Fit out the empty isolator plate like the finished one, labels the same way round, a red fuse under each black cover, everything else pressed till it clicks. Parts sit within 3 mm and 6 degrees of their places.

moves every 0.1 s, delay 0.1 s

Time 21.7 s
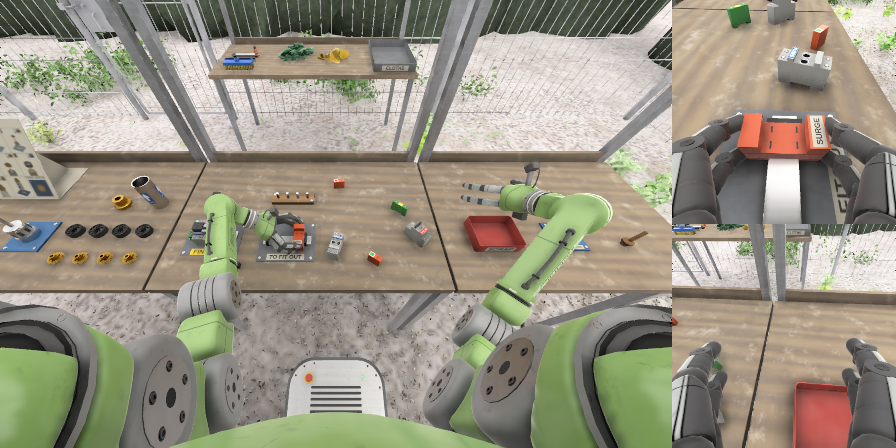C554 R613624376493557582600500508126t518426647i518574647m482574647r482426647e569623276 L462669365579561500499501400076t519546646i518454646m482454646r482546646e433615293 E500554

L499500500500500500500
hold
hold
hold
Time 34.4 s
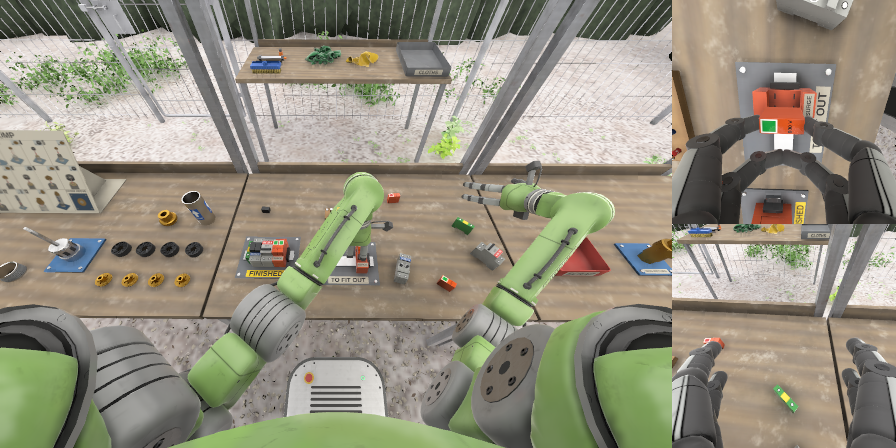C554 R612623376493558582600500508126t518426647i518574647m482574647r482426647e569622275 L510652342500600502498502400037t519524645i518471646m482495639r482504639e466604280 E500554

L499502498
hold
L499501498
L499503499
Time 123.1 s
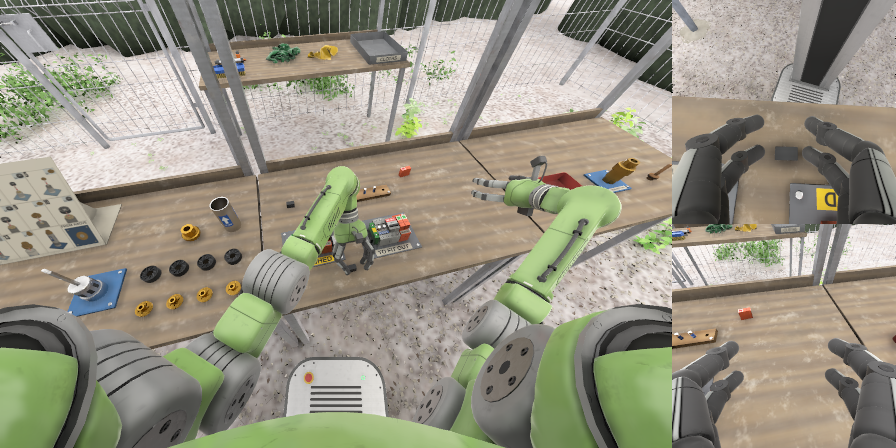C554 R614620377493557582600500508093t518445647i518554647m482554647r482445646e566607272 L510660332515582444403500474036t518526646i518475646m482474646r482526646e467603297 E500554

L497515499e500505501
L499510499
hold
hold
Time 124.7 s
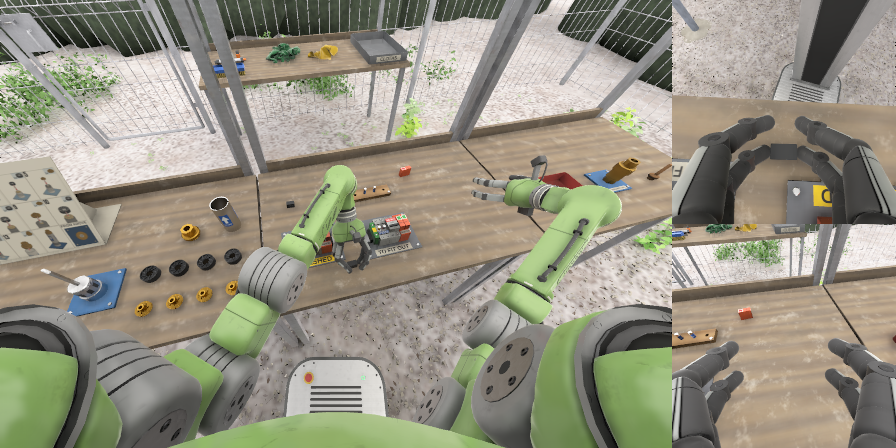C554 R614620377493557582600500508093t518445647i518554647m482554647r482445646e566607272 L509657332515582445403501474021t518519647i518482646m482478647r482522647e467599297 E500554

Lm500504499r500496499
Lr500495499
Lm500505499
Lm500505499
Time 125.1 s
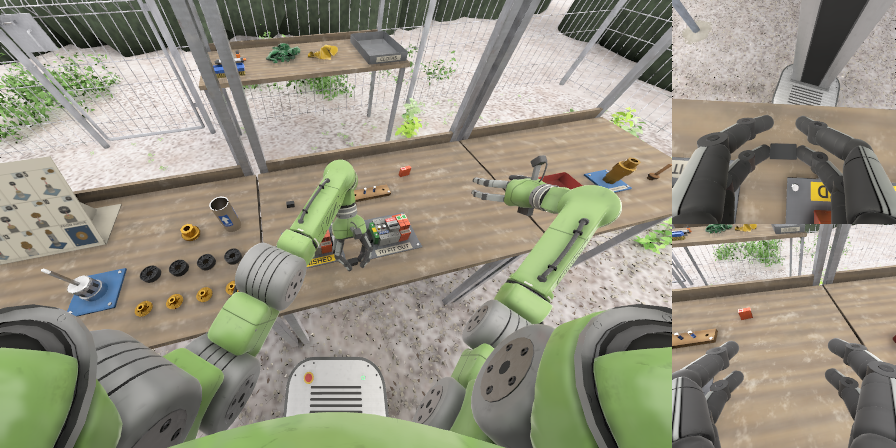C554 R614620377493557582600500508093t518445647i518554647m482554647r482445646e566607272 L509654332515582445403500474022t518519647i518481647m482478647r482521648e467595297 E500554

Lm500506499
L499494499m500506498r500494498
L500485500500498500500m500506498
L503477504500493500500m500507498
Re501499501 L507476509500486500500m500507498e498495503
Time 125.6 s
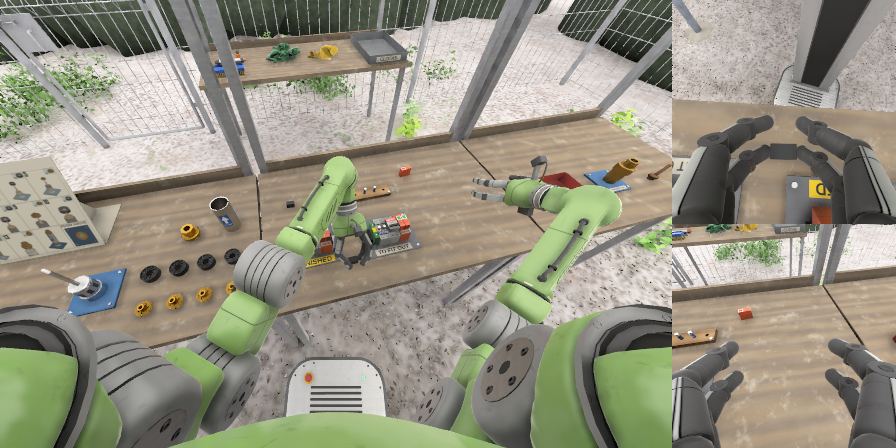C554 R614620377493557582600500508093t518445647i518554647m482554647r482445646e566607272 L510649333517582446405500470022t518519647i518481647m482479647r482521647e467592297 E500554

L511481515500480500500r500493498
L513490518500476500500
L515497519500474500500m500508497r500493497
L515500519500473500500
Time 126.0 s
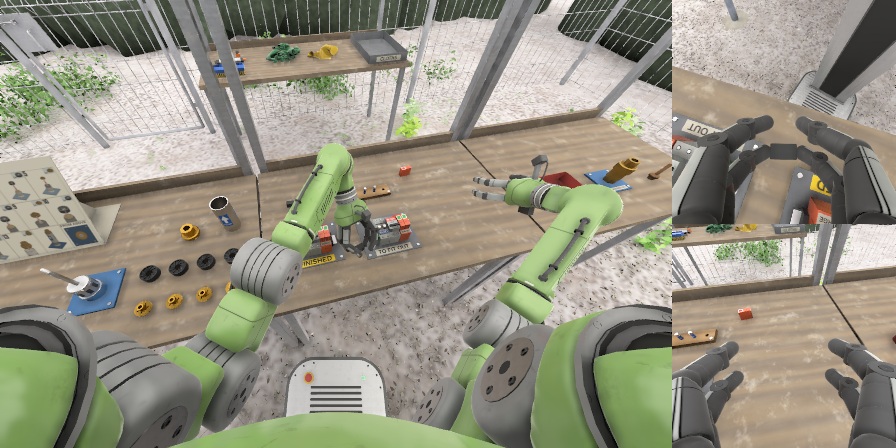C554 R614620377494557582600500508093t518445647i518554647m482554647r482445646e566606272 L515644339531582452416500445022t518519647i518481647m482479647r482521647e466592298 E500554

L515500519500473499500r500492497
L515500519501473499500m500508498
L515500518501473500500
L516499519501473500500m500509498
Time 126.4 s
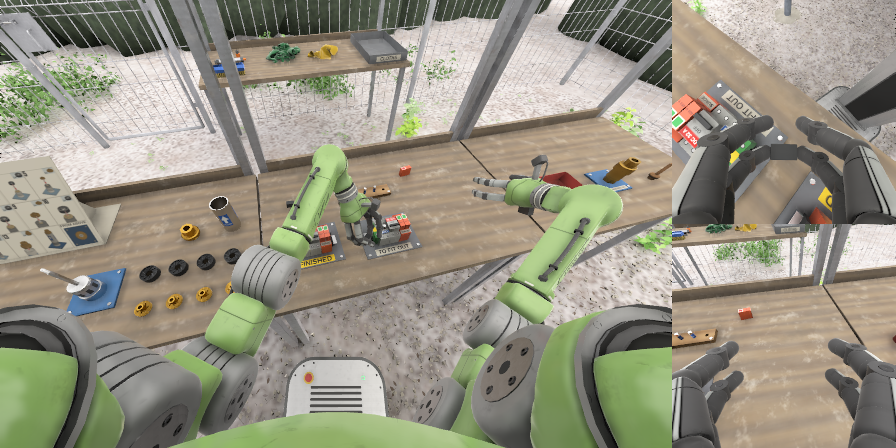C554 R614620376493557582600500508093t518445647i518554647m482554647r482445646e566606272 L523644348547582467443500418022t518519647i518481647m482479647r482521647e464597297 E500554

L516500519500473500500r500491497
L516500519500473499500m500509497
L516500518501473499500r500490497
L516500518501473500500m500510497
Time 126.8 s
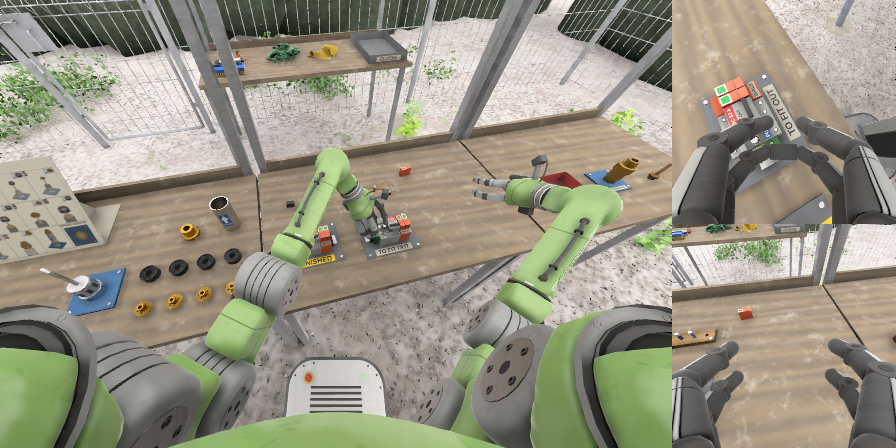C554 R614620377493557582600500508093t518445647i518554647m482554647r482445646e566606272 L530644357556582486478499403022t518519647i518481647m482479647r482521646e464601295 E500554

L516500517501473500500
L515500516501475500500
L512503513501480500500r500489498
L508508509501487500500
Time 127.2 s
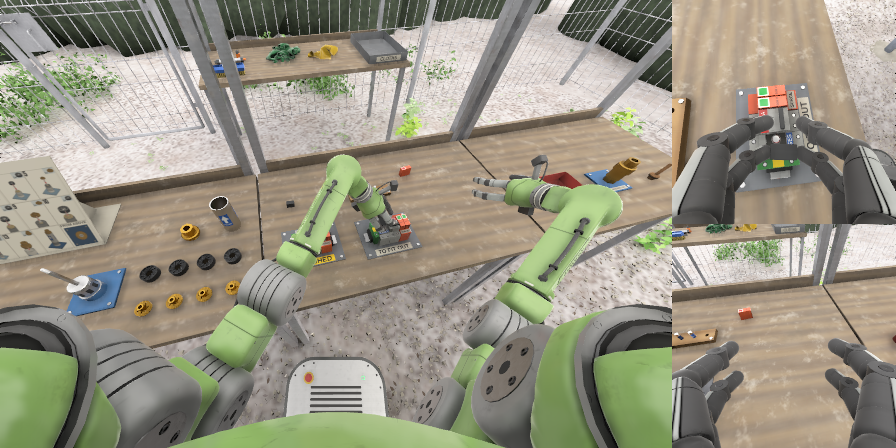C554 R614620377494557582600500508093t518445647i518554647m482554647r482445646e566606272 L537644365556582507514499401022t518519647i518481647m482479647r482521646e466603292 E500554

L504509504500493500500m500511497r500489497
Le501512500
L499501499
L499499499501500499500r500489496
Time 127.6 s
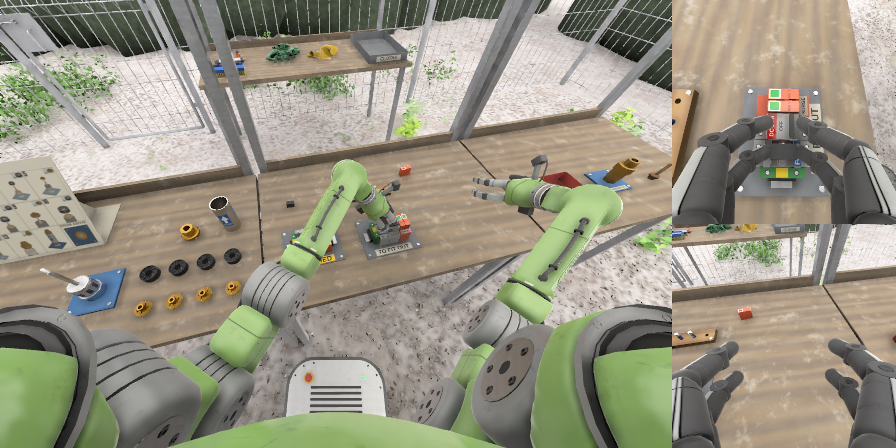C554 R614620377494557582600500508093t518445647i518554647m482554647r482445646e566606272 L539647367555582512523499403022t518519647i518481647m482479647r482521647e467605292 E500554

Lm500512496r500488496
hold
hold
L501501499m500513496
L503502500501499500500
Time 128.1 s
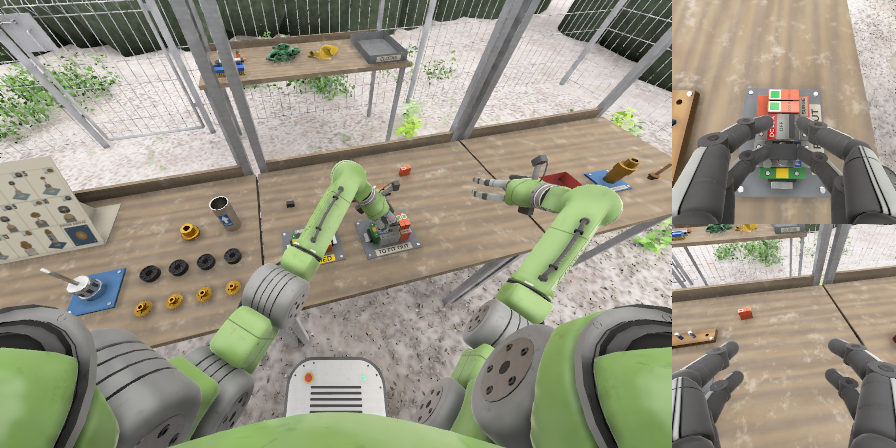C554 R614620377493557582600500508093t518445647i518554647m482554647r482445646e566606272 L539647367556582513523500403022t518519647i518481647m482479647r482520647e467606292 E500554

hold
L501501499r500488496
L500504498m500514495
L499507498
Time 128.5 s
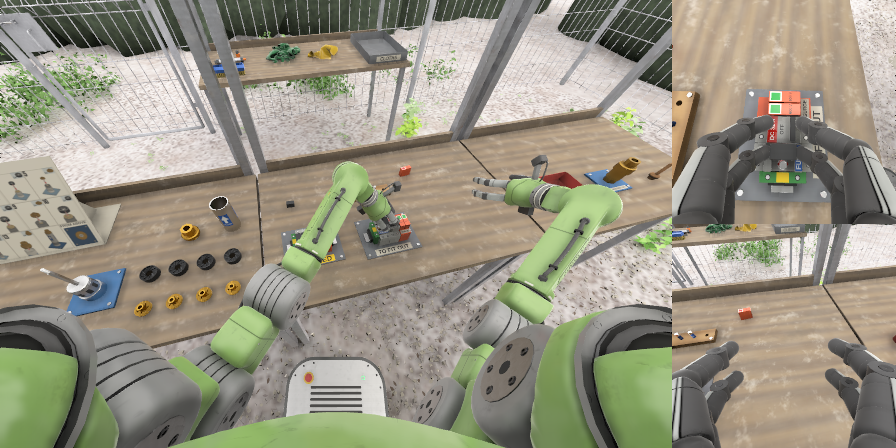C554 R614620377493557582600500508093t518445647i518554647m482554647r482445646e566606272 L540647367556582514524500403022t518519647i518481647m482479647r482520647e468606291 E500554

L499509499
L499509499t500503500i500497500m500512496r500490496
L499505499t500508500i500492500m500505496r500496496
Li500492500m500504497r500497497
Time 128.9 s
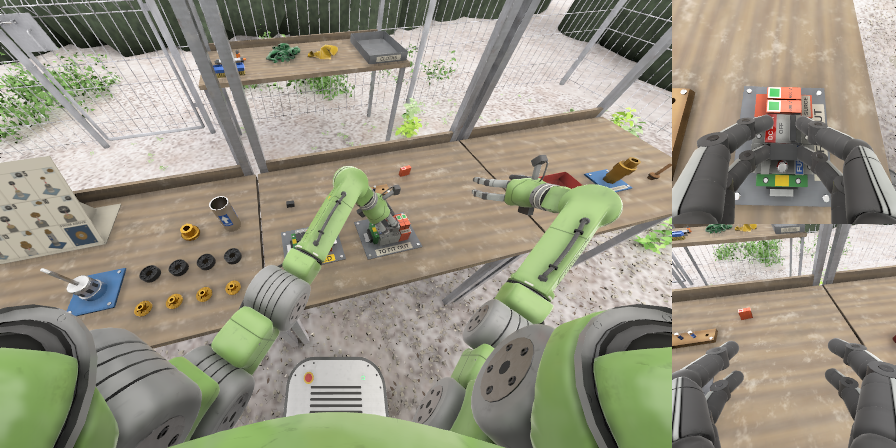C554 R614620377494557582600500508093t518445647i518554647m482554647r482445646e566606272 L540651367556582514524500403025t518521647i518480647m482479647r482520646e468608291 E500554

Lm500503497r500499498
Lm500502498r500500499
Lm500501499r500501500
Lm500500499r500501500
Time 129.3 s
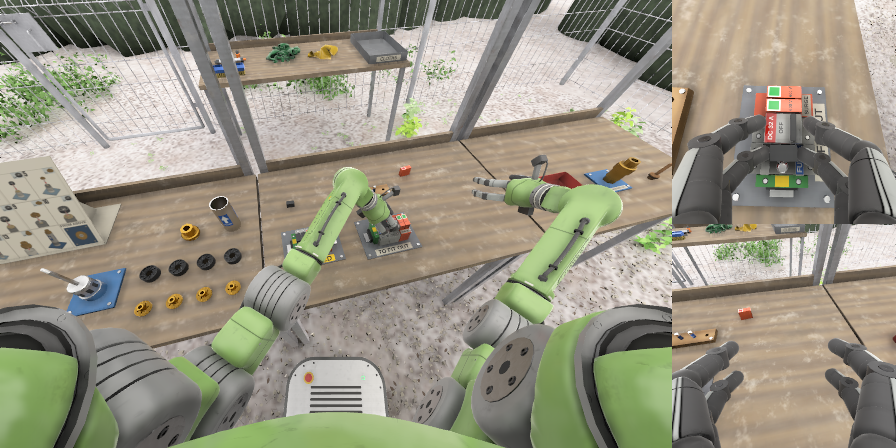C554 R614620377493557582600500508093t518445647i518554647m482554647r482445646e566606272 L540651367556582514524500403038t518527647i518473647m482478644r482522644e468608291 E500554

Lm500499501r500502501
Lm500498501r500503501
L499499499m500498502r500504502
Lm500496501
